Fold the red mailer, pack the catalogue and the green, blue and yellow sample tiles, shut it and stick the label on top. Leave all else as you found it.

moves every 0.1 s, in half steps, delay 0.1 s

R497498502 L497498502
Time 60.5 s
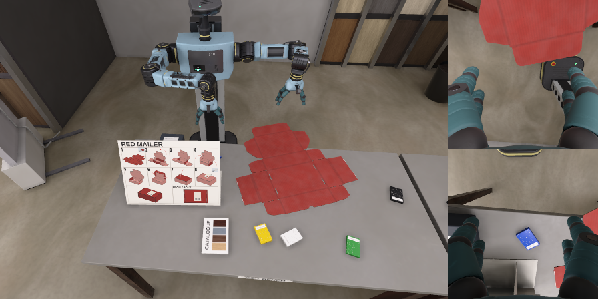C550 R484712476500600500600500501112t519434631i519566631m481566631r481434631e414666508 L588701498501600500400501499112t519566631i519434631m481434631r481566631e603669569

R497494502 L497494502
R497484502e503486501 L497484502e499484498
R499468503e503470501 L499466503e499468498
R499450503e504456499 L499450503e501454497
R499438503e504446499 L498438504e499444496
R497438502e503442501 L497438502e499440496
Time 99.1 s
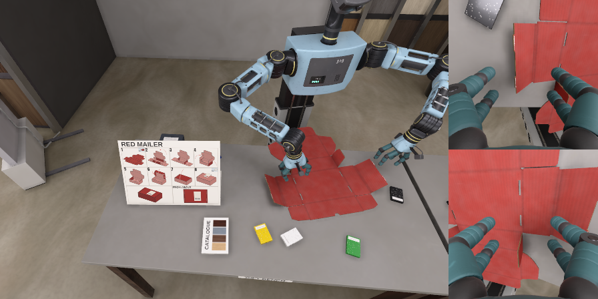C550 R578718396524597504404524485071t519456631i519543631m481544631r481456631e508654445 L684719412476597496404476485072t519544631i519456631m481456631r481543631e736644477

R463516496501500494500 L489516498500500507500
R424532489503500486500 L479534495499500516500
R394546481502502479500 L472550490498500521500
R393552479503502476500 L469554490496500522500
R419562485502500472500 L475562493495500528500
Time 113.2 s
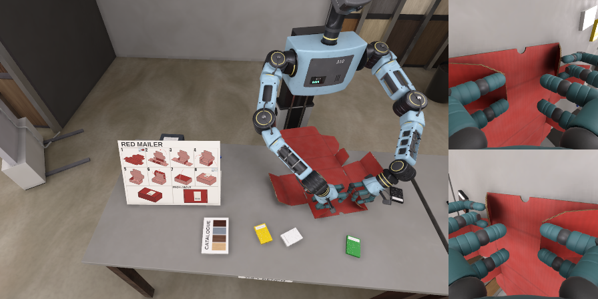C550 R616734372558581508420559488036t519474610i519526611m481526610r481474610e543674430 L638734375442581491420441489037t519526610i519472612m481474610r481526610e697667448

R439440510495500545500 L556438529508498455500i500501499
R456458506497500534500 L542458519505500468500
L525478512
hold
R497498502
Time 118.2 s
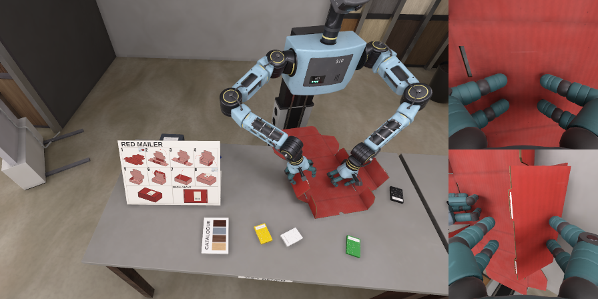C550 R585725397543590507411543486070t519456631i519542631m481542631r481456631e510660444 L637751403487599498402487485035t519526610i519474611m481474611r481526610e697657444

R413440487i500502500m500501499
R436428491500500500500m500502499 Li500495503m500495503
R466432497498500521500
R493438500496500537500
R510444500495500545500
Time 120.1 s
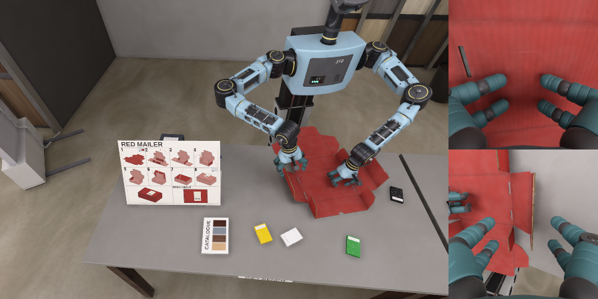C550 R571706394526597504405526485072t519456631i519544631m481544631r481456631e505652448 L637751403487599498402487485036t519526610i519474610m481474610r481526610e697657444

R503504501t500483500i500518500m500518500r500483500 L509420503t500517520i500474522m500474522r500515520e529450504
R508506502r500485500 L517382503t500512517i500478520m500479520e546430510
R521506502499500503500 L522370507i500493510m500493510r500509511e547424511
R549508505498500511500m500503500 L535374512501500504500t500503504i500503502m500503502e559434525
R580510500496500519500 L551384514500500507500t500503502i500505499m500505499e568444536
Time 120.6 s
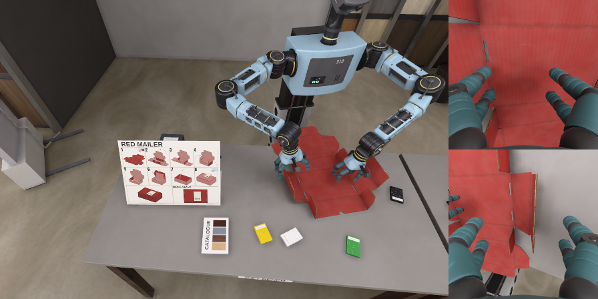C550 R573708394525597504404525485105t519439631i519561631m481561631r481439631e505652447 L639733403486599497402486485074t519541630i519451632m481451632r481542630e703647446

R611514499495500528500 L567394517500500507500i500504499e576448547
R629518496494500531500 L577402517501500509500
R630528498494500531500 L583414518500500510500
R618542502494500526500e623512432 L586428519500500510500
R594570506495500518500 L591454520500500510500
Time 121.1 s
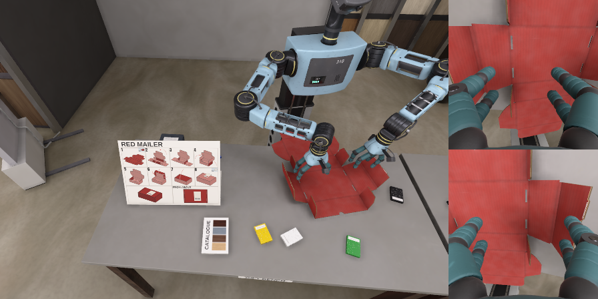C550 R595712393506600502401506485106t519439631i519562631m481561631r481439631e523655432 L653712406480598496403480485072t519544631i519456631m481456631r481544631e718637456

R572594509 L594476520499500513500
R554614509 L585504517499500516500
R545624508 L571524514498502521500
R537624508 L545546508497502527500
R529616507e546552507 L522560504496500529500
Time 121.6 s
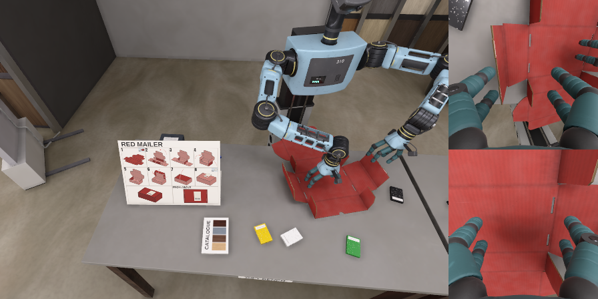C550 R610733394499600501401499485106t519439631i519562631m481561631r481439631e541662426 L671710410469595495406468486072t519544631i519456631m481456631r481544631e732639471

R516592506e533538506 L503566501496498529500
R505566504e521522505 L491564501495498525500e504536502
R498538504e509514503 L481562501496500522500e495534493
L473558499497500517500
Ri500499500 L461544496497500507500
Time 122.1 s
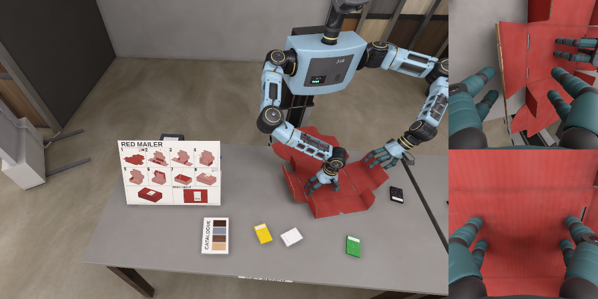C550 R614747395500600500401500485107t519439631i519562631m481562631r481439631e548669427 L670723410451587493414450487072t519544631i519456631m481456631r481544631e735647475

L447520490501500494500
L430492490502500479500
Rt500499501 L418472486505500468500
Ri500498501 L410468486504500463500m500501500
Rm500498501r500499501 L408472486505500465500i500502500e415454415
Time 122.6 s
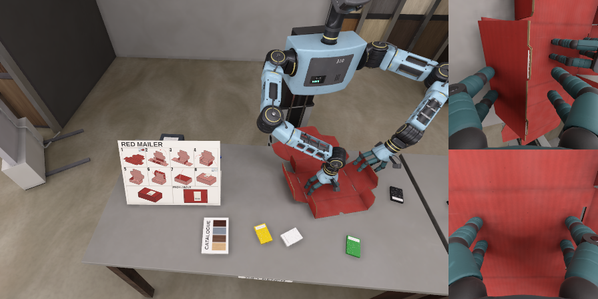C550 R614747395500600500401500485107t519439631i519563631m481563631r481439631e548669427 L658725408460591494410459486074t519544631i519455631m481455631r481544631e729647466

L410484486504500471500
Rt500499500i500498501 L419494488503500476500
R497518502 L444500493501500484500i500503500m500502501
Ri500497501m500497501r500501501 L476502497499500496500
Rt500503501i500492502m500492502r500507502 L528502505500500510500i500504500m500502501
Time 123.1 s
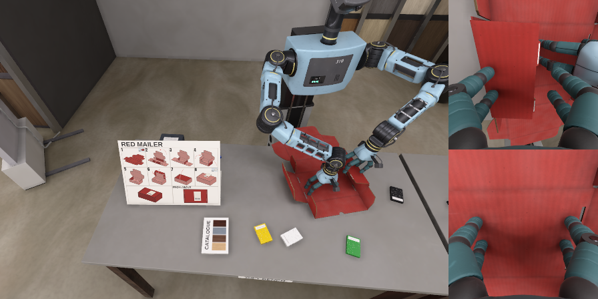C550 R613747395500600500401500485107t518438632i519562631m481562631r481438632e548669427 L643723405478598497404478486073t519544631i519455631m481455631r481544631e712640451

Rt500507502i500487503m500486503r500513503 L571504512496500522500
Rt500510502i500483503m500483503r500517503 L602516515495500535500i500501500m500502500
Rr500516503 L613524517494498541500i500499500m500502500
Ri500486503m500485503r500514503 L613508517496498539500e590536603
Rt500505501i500491502m500491502r500510502 L605482515495498532500e574518600
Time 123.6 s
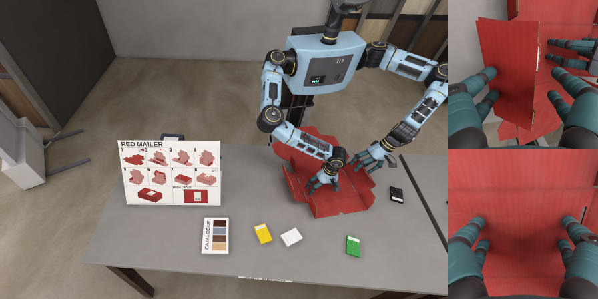C550 R614747395500600499401500485100t518442632i519558632m481558632r481441632e548669427 L658725408460592494409460486071t519544631i519457631m481457631r481544631e725645462

Rt500503500i500495501m500495501r500506501 L594448513496500522500m500500499e556496585
Rt500501500i500497501m500497501r500504501 L580430510m500499500
Rt501500500i500499501m500499501r500502501 L552430508502502489500
Rt500499500i500500501 L521436502507500471500
Ri500501500m500501500r500501500 L497446499507500457500
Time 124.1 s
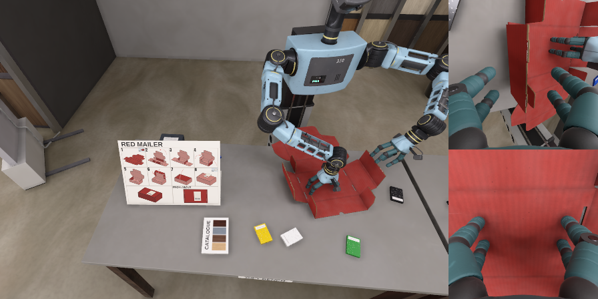C550 R614747395500600500401500485100t519441632i519558632m481558632r481441632e548669427 L675714411452587492414451487072t519544631i519456631m481456631r481544631e737645479

Rt500499500r500499500 L488454496507500454500
L491468497505500465500
Rt500499500i500502500m500501500
L497494499
Rm500502500
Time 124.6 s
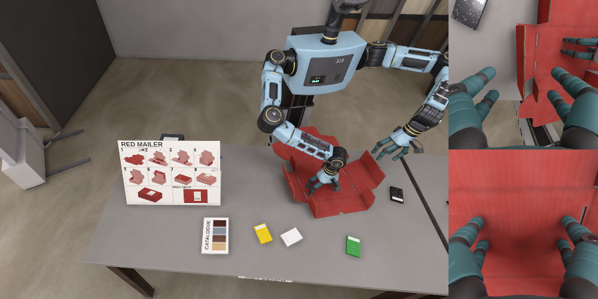C550 R614747395500600499401500485101t519440632i519558632m481558632r481440632e548669427 L675706410474597496405474485072t519544631i519456631m481456631r481544631e733638473

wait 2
Rr500499500
L496500498
L495500496
hold
L495500496
hold
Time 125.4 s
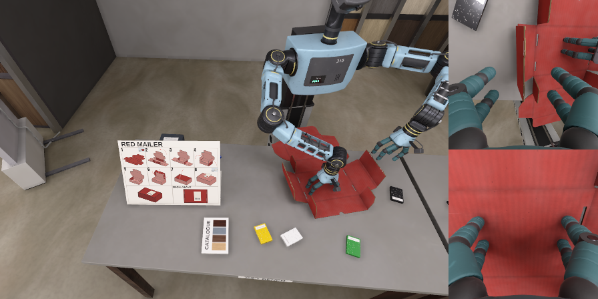C550 R614747395500600499401500484101t519441632i519558632m481559632r481441632e548669427 L675706410474597496405474485072t519544631i519456631m481456631r481544631e733638472

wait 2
R492514503 L485500467501500497500t500495493i500508489m500508488r500492488
R492506503 L473498433501500494500t500485482i500515482m500515482r500485482
R492500503 L463496407502500492500t500486483i500514483m500514483r500486483e429488415
R491494501 L460494399502500489500t500489486i500510487m500510487r500490487e418490413
R494488502i500502499 L461492401499500488500t500500499i500502498m500502498r500498498
